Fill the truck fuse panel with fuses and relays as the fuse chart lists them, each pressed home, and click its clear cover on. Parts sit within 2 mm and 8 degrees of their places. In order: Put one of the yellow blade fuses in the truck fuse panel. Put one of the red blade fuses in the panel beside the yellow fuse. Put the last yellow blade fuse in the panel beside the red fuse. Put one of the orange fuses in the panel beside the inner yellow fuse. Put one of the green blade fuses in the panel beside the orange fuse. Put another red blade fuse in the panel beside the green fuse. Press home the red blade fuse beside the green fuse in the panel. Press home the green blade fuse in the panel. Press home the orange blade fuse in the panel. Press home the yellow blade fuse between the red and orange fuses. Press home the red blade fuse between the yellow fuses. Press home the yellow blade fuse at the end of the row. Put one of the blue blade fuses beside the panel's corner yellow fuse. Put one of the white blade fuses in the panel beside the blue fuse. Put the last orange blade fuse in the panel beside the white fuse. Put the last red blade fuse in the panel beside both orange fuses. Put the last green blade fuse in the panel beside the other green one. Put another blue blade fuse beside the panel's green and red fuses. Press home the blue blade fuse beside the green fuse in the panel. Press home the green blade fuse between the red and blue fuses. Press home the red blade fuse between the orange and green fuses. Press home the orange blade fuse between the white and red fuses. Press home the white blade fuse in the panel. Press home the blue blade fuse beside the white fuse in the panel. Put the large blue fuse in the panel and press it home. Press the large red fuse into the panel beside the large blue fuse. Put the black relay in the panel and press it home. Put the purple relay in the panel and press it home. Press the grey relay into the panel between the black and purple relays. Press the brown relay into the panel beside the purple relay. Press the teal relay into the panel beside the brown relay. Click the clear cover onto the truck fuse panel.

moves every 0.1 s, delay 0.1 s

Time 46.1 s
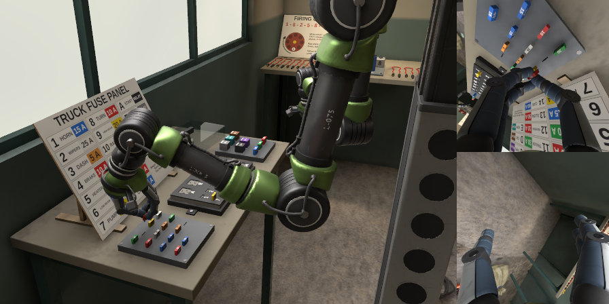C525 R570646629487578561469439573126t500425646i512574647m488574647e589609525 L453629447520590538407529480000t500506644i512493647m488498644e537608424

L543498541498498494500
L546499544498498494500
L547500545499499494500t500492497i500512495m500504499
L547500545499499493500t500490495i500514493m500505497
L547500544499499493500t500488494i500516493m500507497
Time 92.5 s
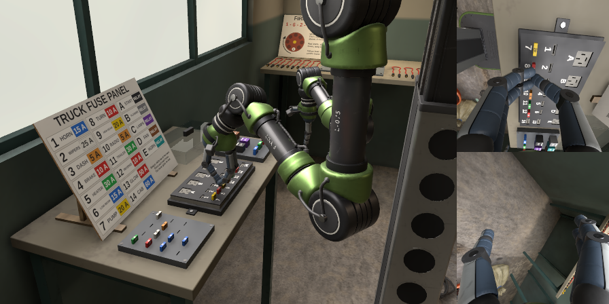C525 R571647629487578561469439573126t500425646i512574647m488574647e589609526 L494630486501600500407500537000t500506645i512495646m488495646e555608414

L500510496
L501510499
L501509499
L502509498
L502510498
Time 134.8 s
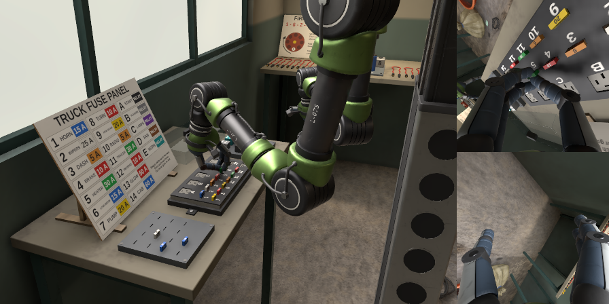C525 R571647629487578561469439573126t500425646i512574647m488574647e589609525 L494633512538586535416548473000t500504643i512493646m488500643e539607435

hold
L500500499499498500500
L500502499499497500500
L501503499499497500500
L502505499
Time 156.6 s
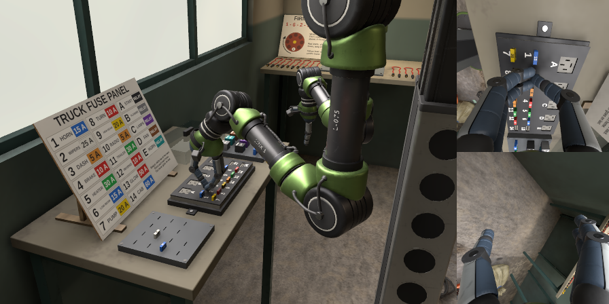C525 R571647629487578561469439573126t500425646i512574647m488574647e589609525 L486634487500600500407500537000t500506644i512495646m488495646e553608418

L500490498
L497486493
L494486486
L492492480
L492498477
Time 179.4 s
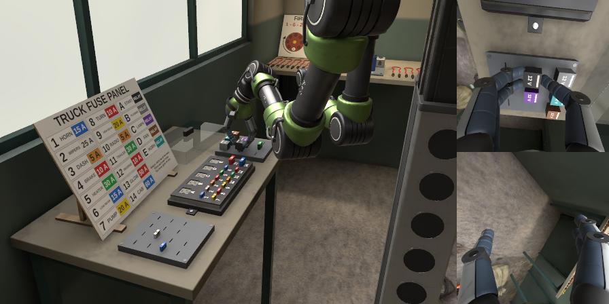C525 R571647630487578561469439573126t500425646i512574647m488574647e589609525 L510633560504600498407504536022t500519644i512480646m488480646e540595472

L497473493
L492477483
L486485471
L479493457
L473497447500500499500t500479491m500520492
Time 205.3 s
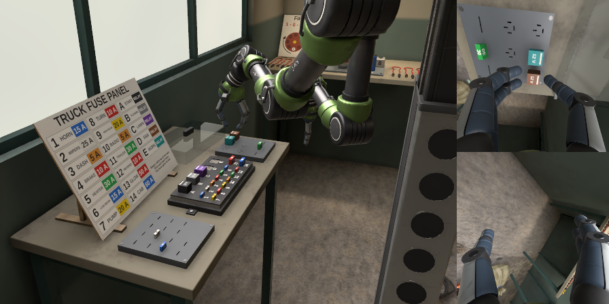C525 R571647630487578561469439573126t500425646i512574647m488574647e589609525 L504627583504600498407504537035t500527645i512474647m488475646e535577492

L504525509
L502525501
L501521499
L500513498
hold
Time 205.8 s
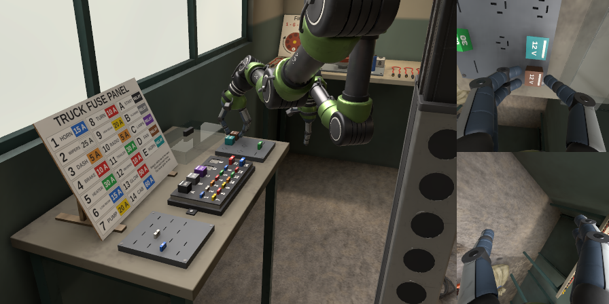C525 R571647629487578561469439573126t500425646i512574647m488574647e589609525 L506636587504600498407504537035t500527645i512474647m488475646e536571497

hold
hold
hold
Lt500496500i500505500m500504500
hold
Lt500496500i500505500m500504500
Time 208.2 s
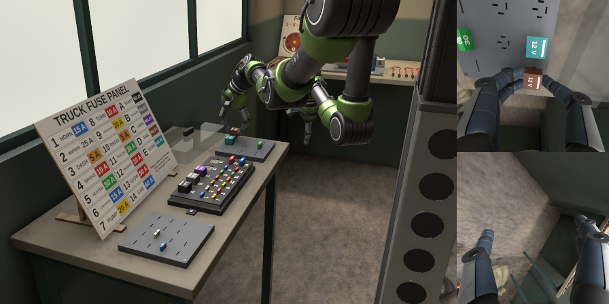C525 R571647630487578561469439573126t500425646i512574647m488574647e589609525 L506633587504600499407504537022t500520644i512481646m488480646e536572496

L496477486
L492482472
L487490458499500499500
L483496446
L480498438499500499500
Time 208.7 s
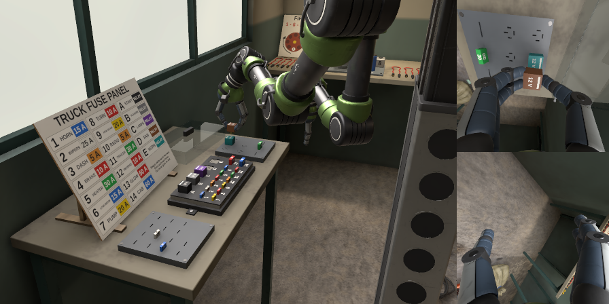C525 R571647630487578561469439573126t500425646i512574647m488574647e589609525 L502627577504600499407504537022t500520644i512481646m488480646e535580489

L479499434
L479499432499500499500
L479500432499500498500
L478500432
L478500433
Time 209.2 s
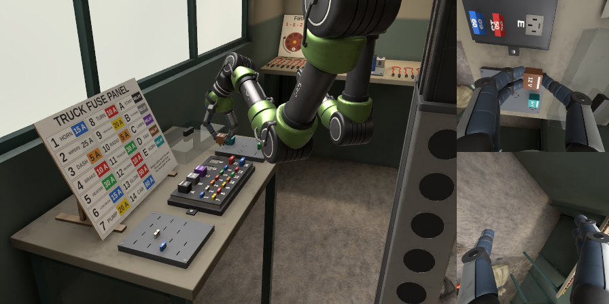C525 R571647629487578561469439573126t500425646i512574647m488574647e589609525 L493626550506600498407506537022t500520644i512481646m488480646e534595469

L479500435499500499500
L482502442
L486505453498500499500
L491510468
L495513481
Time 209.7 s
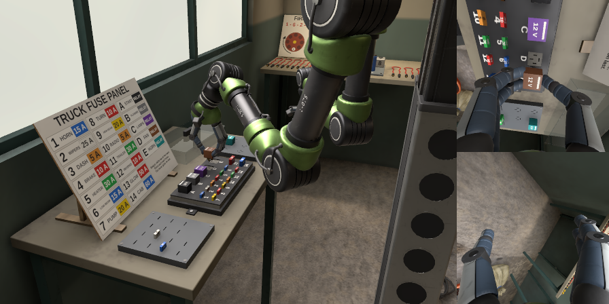C525 R571647629487578561469439573126t500425646i512574647m488574647e589609525 L486628525507600497407508537022t500520644i512481646m488480646e535603451

L498510491
L499505496
hold
Lt500480492m500519492
hold
hold
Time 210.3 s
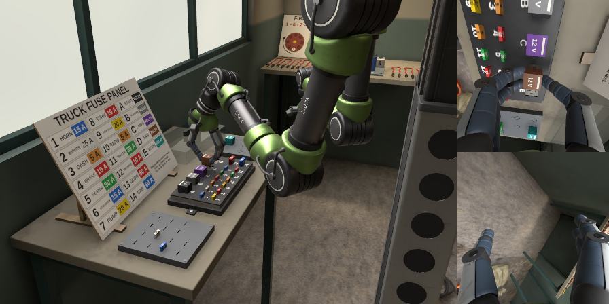C525 R571647630487578561469439573126t500425646i512574647m488574647e589609525 L484631522507600496407508536022t500520644i512481646m488481646e536604447

L501503499501499500500
L501506499
L501509499
L500510499501500501500
L501511499
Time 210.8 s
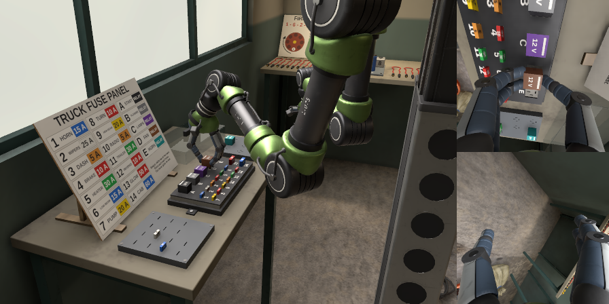C525 R571647629487578561469439573126t500425646i512574647m488574647e589609525 L484633522507600497407508536022t500520644i512481646m488481646e536605447

L501513498
L501513498
L501513498
L501511499
Lt500479491m500517494
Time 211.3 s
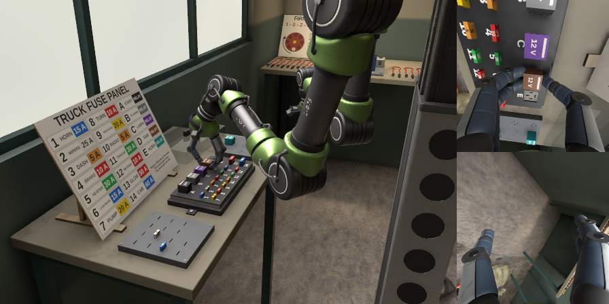C525 R571647629487578561469439573126t500425646i512574647m488574647e589609525 L484635522506600498407507536022t500519644i512481646m488481645e537605445

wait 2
L501504499
L501500499t500484494i500515495m500514496
L501499499t500494498i500505499m500505499
Lt500501500i500499500m500499500
Lt500502500i500498500m500498500
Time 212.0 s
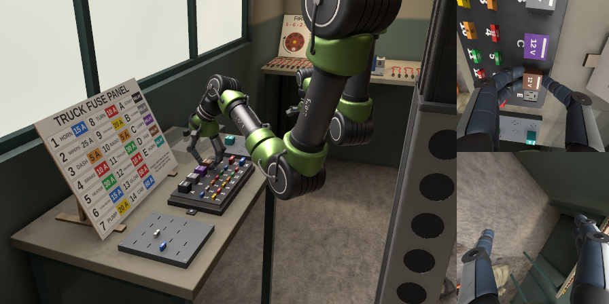C525 R571647630487578561469439573126t500425646i512574647m488574647e589609525 L484635522507600498407507536023t500520644i512480646m488479646e537605446

Lt500503500i500498500m500497500
Lm500498500
Li500499500m500499500
Li500498500
Lt500501501i500497500m500499500
Lt500502501m500498500
L500498499t500503501
L500494499
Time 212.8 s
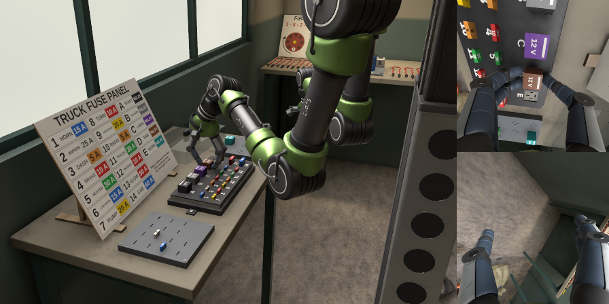C525 R571647630487578561469439573126t500425646i512574647m488574647e589609525 L484635522507600498407507536032t500524645i512475647m488475646e537605446

L500488499t500502501
L502479501
L503474506
L507478518
L511485532
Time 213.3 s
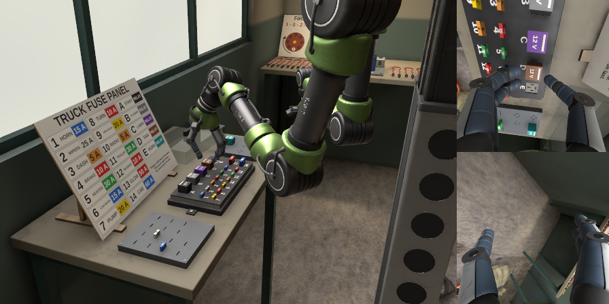C525 R571647629487578561469439573126t500425646i512574647m488574647e589609525 L485628524507600498407507536035t500527646i512474647m488475646e536604448

L515493545
L518497554501500501500
L520498558
L520498559
L520498559501500501500
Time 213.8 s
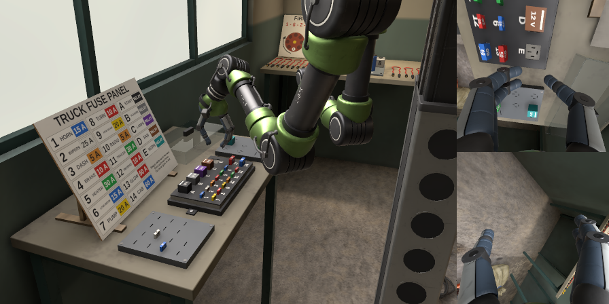C525 R571647630487578561469439573126t500425646i512574647m488574647e589609525 L491626545506600498407506536035t500527646i512474647m488475646e534599462

L520499559
L520499557501501502500
L518500553
L515505543
L512511532
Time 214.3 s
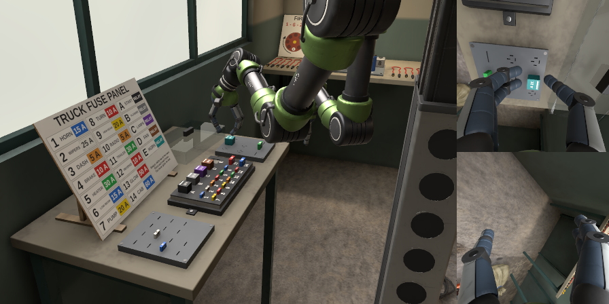C525 R571647630487578561469439573126t500425646i512574647m488574647e589609525 L499626569504600498407505537035t500527646i512474647m488475646e534587480

L507519518
L504525508
L501525501
L501520499
L500512498
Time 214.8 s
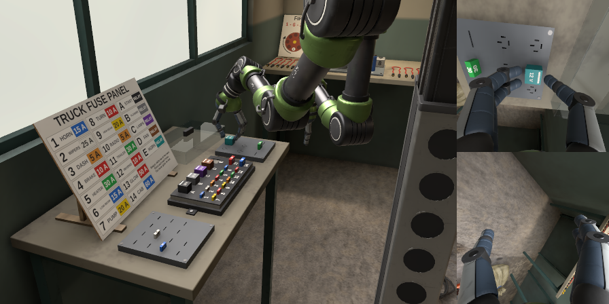C525 R571647629487578561469439573126t500425646i512574647m488574647e589609525 L501635576504600498407504537035t500527646i512474647m488475646e535582486

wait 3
L501499499
hold
hold
Lt500496500i500504500m500503501
Lt500495500i500505500m500504501
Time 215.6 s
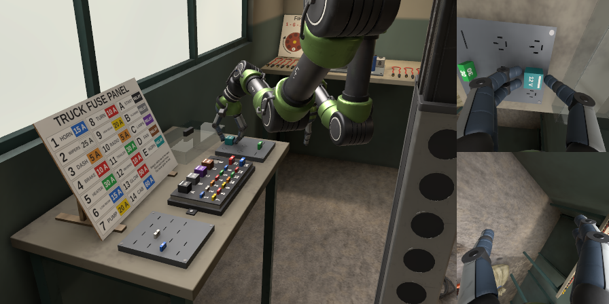C525 R571647630487578561469439573126t500425646i512574647m488574647e589609525 L501637576504600499407504537035t500527646i512474647m488475646e535583486

Lt500495500i500505500m500504500
Lt500495500i500505500m500506500
Lt500495500i500505500m500506500
Lt500499500i500501500m500501500
Lt500490496i500507497m500507497
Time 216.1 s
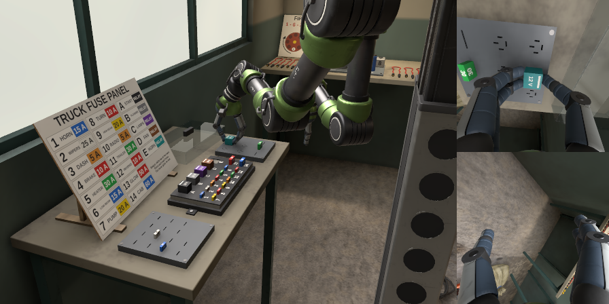C525 R571647630487578561469439573126t500425646i512574647m488574647e589609525 L501637576504600499407504537025t500522646i512480647m488480647e535583486

Lt500481492i500514495m500514495
Lt500475488i500519492m500519492
Lt500477489
Li500520493m500520493
hold
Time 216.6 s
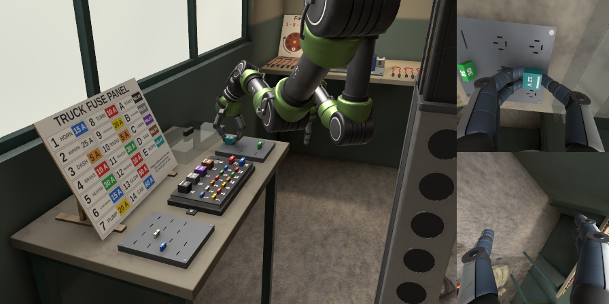C525 R571647630487578561469439573126t500425646i512574647m488574647e589609525 L501637576504600499407504537022t500519644i512480646m488480647e535583486

hold
L500497499
L500495499
L500492499
L501490499
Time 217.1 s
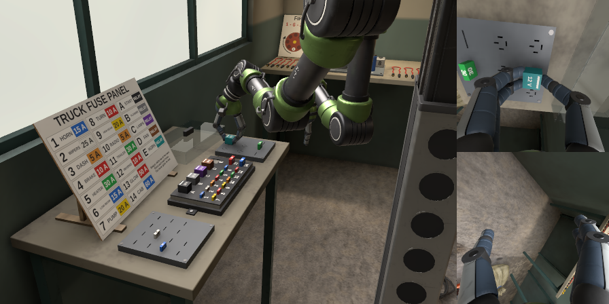C525 R571647630487578561469439573126t500425646i512574647m488574647e589609525 L501636576504600499407504537022t500519644i512480647m488480647e535583486

L501487498
L500484497
L498482491
L496482483
L492486470
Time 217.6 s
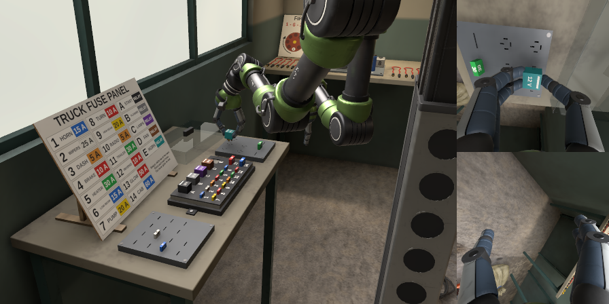C525 R571647630487578561469439573126t500425646i512574647m488574647e589609525 L501631575504600499407504537022t500519644i512480647m488480647e535583486

L489491458500500499500
L485497447499500498500
L483499440
L483500438
L483500438499500499500
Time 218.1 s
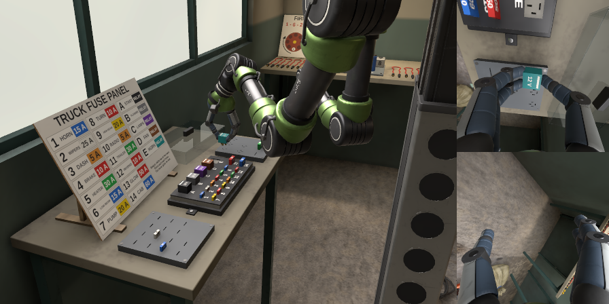C525 R571647629487578561469439573126t500425646i512574647m488574647e589609525 L495628555505600499407506537022t500519644i512480647m488480647e534593472

L485500444498499498500
L487502453t500479491i500521492m500520492
L491505467
L495508480
L498507490
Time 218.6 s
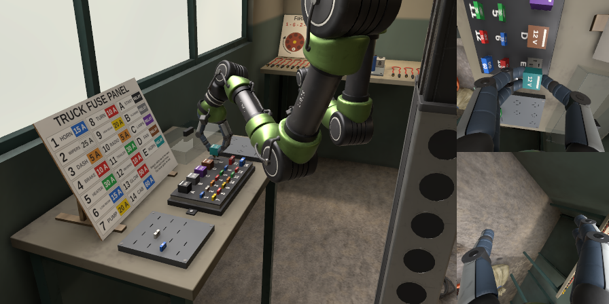C525 R571647629487578561469439573126t500425646i512574647m488574647e589609525 L490629536507600497407508536022t500519644i512480647m488480647e535601457

hold
hold
L500500498
hold
hold
L500500499
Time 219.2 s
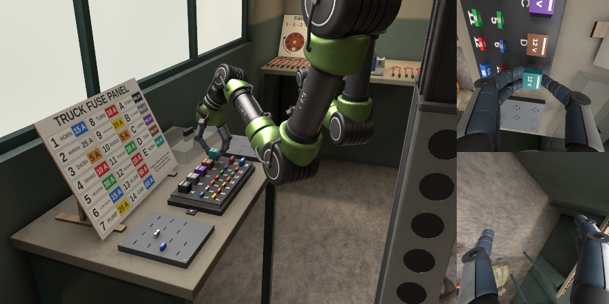C525 R571647630487578561469439573126t500425646i512574647m488574647e589609525 L489631534507600497407508536022t500519644i512480647m488480647e535602455

L500501500499500500500
L500503500
L500504499
L500507499
L500509499
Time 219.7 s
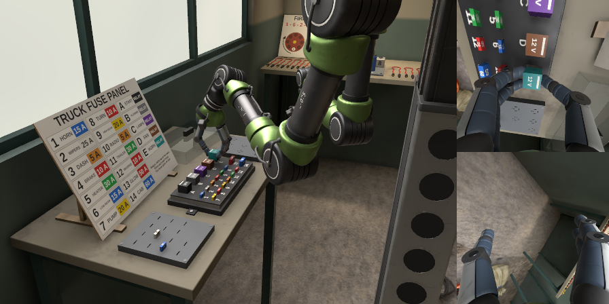C525 R571647630487578561469439573126t500425646i512574647m488574647e589609525 L489632534507600496407508536022t500519644i512480647m488480647e535602455

L501511499
L501513498
L501513498
L501513498
L501511498
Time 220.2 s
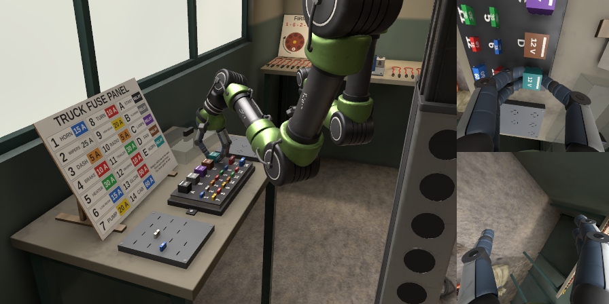C525 R571647629487578561469439573126t500425646i512574647m488574647e589609525 L489635534507600496407508536022t500519644i512480646m488480646e535602455

Lt500478490i500519493m500519493
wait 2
L501504498
L501500498t500483493i500515495m500515495
L501499498t500494498i500505499m500505499
Lt500501500i500499500m500499500
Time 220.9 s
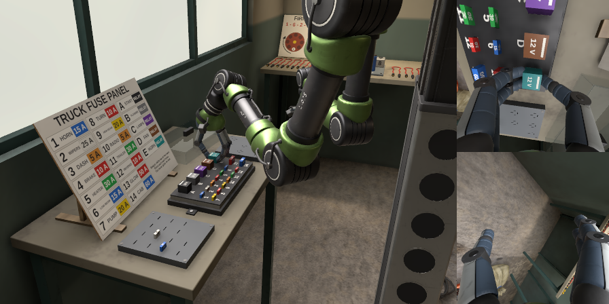C525 R571647629487578561469439573126t500425646i512574647m488574647e589609525 L489635534507600496407508536022t500519644i512480646m488480646e535602455

Lt500502500i500498500m500498500
Lt500503500i500497500m500497500
hold
L500499499
hold
hold
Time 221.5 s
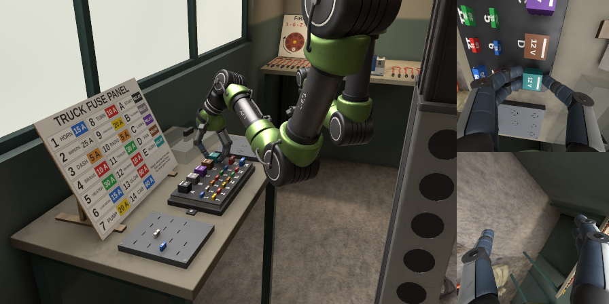C525 R571647630487578561469439573126t500425646i512574647m488574647e589609525 L489635534507600496407508536030t500523644i512476646m488476646e535602454

Lt500502501i500499500m500499500
L501498499t500503501
L501494499t500503501i500499500
L501487499
L501478501t500502500
L501472506500501499500
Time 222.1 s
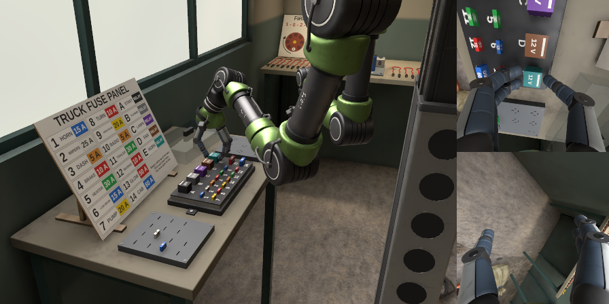C525 R571647629487578561469439573126t500425646i512574647m488574647e589609525 L489632534507600496407508536034t500526645i512475647m488475646e535602455

L503475521500502499500t500501500
L503481536500504499500
L501488549500506499500
L495492557501506499500
L485495558501505499500
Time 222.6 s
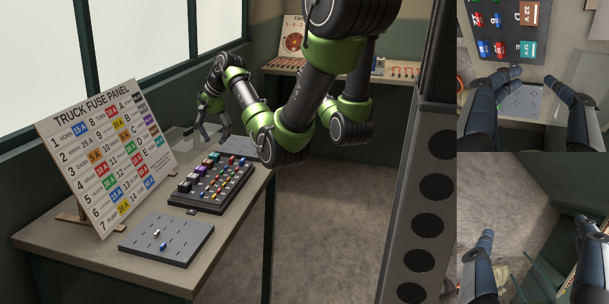C525 R571647630487578561469439573126t500425646i512574647m488574647e589609525 L489624547509600495409510540035t500527645i512475647m488475646e532597465

L475496556
L465497551
L458497547
L457498542
L459498536
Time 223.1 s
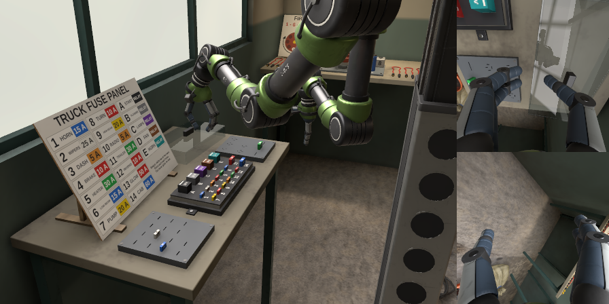C525 R571647630487578561469439573126t500425646i512574647m488574647e589609525 L477623570510599495411511543035t500527645i512475647m488475646e523580485

L468499527
L478498517502500501500
L488499508
hold
hold
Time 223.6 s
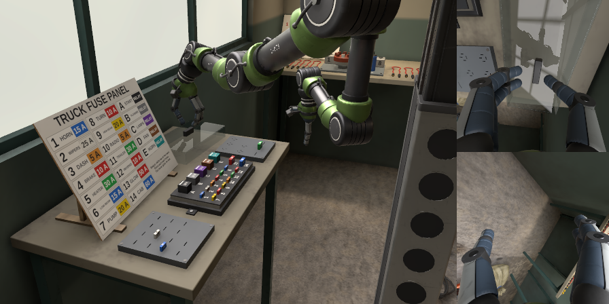C525 R571647630487578561469439573126t500425646i512574647m488574647e589609525 L466623580509599495411510543035t500527645i512475647m488475646e514561497

hold
hold
L500502499500501500500
L500506500500502500500
L499512500
L500516500
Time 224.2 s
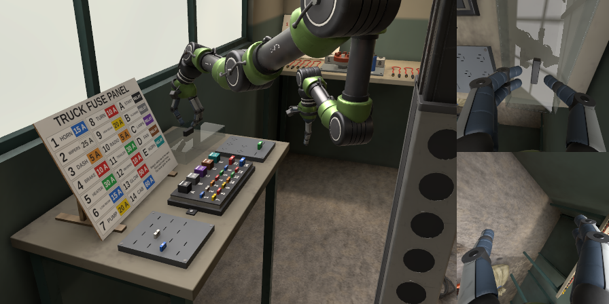C525 R571647630487578561469439573126t500425646i512574647m488574647e589609525 L465624581509599496411510544035t500527645i512475647m488475646e514560497

L500517499500501500500
L501513499
L501507498
L501503498
hold
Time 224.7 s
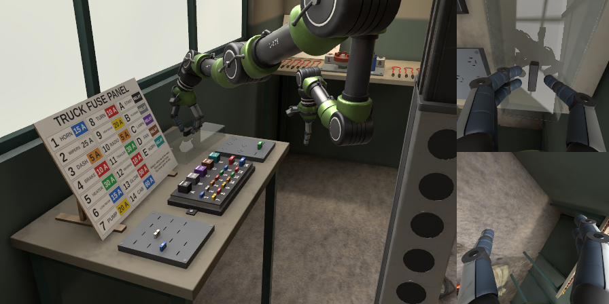C525 R571647630487578561469439573126t500425646i512574647m488574647e589609525 L465630581509599495412510546035t500527645i512475647m488475646e513556499

Lt500497500i500504500m500504500
Lt500496500i500505500m500505500
Li500505500m500505500
Lt500496500i500505500m500505500
Lt500496500i500505500m500505500
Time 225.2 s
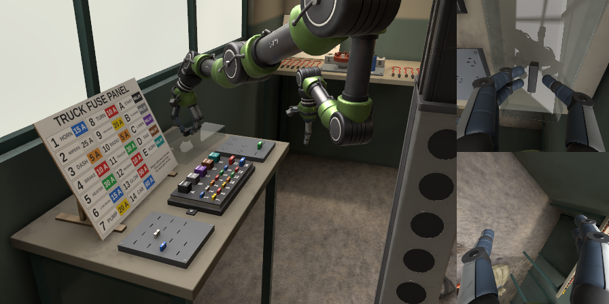C525 R571647630487578561469439573126t500425646i512574647m488574647e589609525 L465631581509599495412510546028t500523645i512479647m488479646e513555499

Lt500496500i500505500m500505500
Lt500496500i500505500m500505500
Lt500496500i500505500m500505500
Lt500496500i500505500m500505500
Lt500496501i500501500m500501500
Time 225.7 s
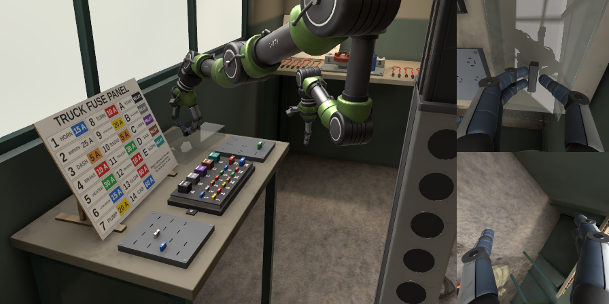C525 R571647630487578561469439573126t500425646i512574647m488574647e589609525 L465631581509599495412510546015t500518645i512486647m488486647e513555499

Lt500496501m500499500
Lt500497498i500505498m500505498
Lt500488494i500513495m500513495
Lt500481489i500519492m500519492
Lt500479489i500519491m500519491
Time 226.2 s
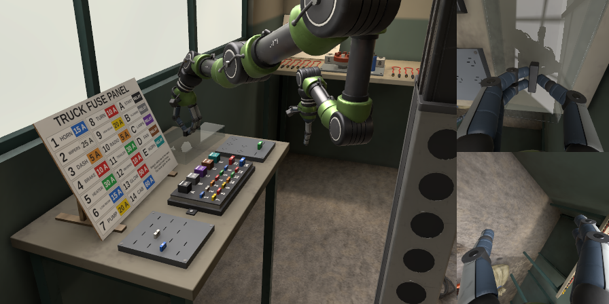C525 R571647630487578561469439573126t500425646i512574647m488574647e589609525 L465631581509599495412510546008t500514644i512488646m488488646e513555499

Li500519491
Lm500519492
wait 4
L501497498
hold
hold
hold
L501492498
L501484498
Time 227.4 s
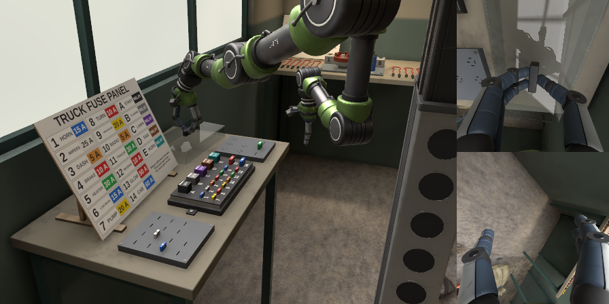C525 R571647630487578561469439573126t500425646i512574647m488574647e589609525 L465631581509599495412510546008t500513644i512488646m488489646e513556499

L501474497
L503466497
L508464495
L516466492
L529475487500498500500
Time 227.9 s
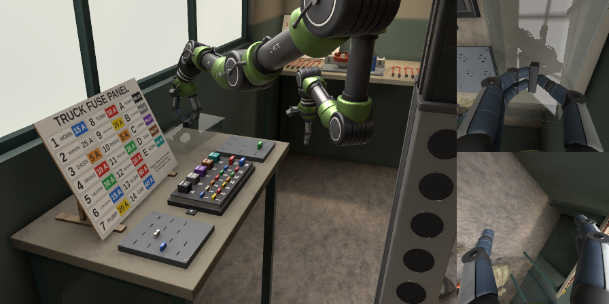C525 R571647630487578561469439573126t500425646i512574647m488574647e589609525 L465621581509600496412510546008t500513644i512488646m488489647e514561497

L541484482500497500500
L552492478500496500500
L559496475500496500500
L561498473499496500500
L560499470499496499500
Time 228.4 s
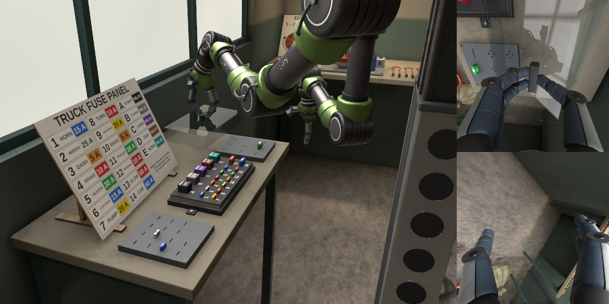C525 R571647630487578561469439573126t500425646i512574647m488574647e589609525 L482614574508600497410509542008t500513644i512488646m488489647e524576489

L554499463499496499500
L546499455499496499500
L531500445499497500500
L516500439
L499500435
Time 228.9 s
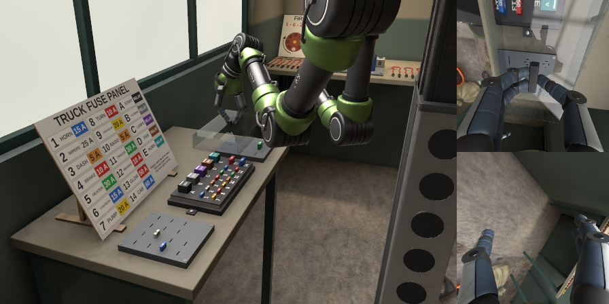C525 R571647630487578561469439573126t500425646i512574647m488574647e589609525 L504614558509600497408509537008t500513644i512488646m488489647e536591476

L487499435
L480499436
L477500437
L476500437
L477500438
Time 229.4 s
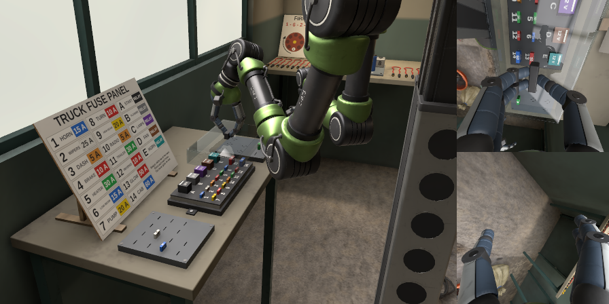C525 R570647629487578561469439573126t500425646i512574647m488574647e589609525 L500614531509600497407509537008t500513644i512488646m488489647e537601457

L479499443
L482501451
L487508465
L493515479
L497518490500500500500
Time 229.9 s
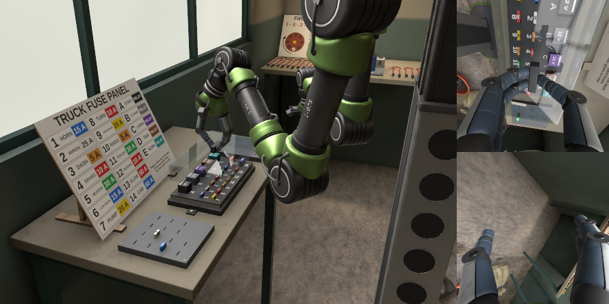C525 R571647629487578561469439573126t500425646i512574647m488574647e589609525 L491615509509600497407510537008t500513644i512488646m488489647e538606442

L499517495
L500511498
hold
hold
hold
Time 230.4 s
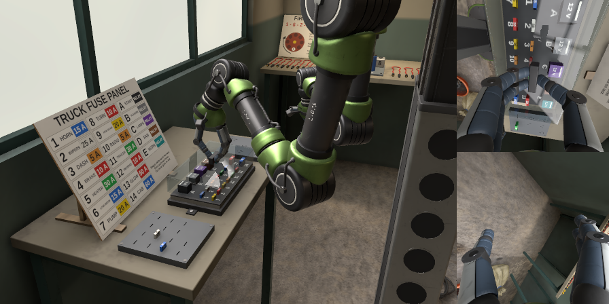C525 R571647630487578561469439573126t500425646i512574647m488574647e589609525 L490622507509599497407510536008t500513644i512488646m488489647e540607438

hold
Li500518492m500519491
hold
L500499499
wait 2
L501499500500500499500
L501500500500500497500
L501501500
L500502499
